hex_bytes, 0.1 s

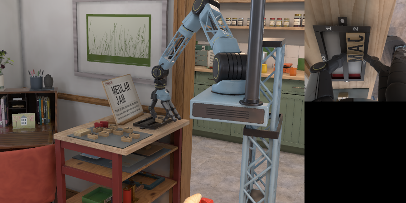R 56 576 2236, 1 100 -1, 83 -2 -55, 47, tips 0 -37 175, 30 116 164, 0 34 178, -30 120 162. Base. Camera 616, 0 21 98, 100 -1 0

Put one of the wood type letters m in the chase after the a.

7FD812801800800800C97800800800800800800800800800800800800800800800
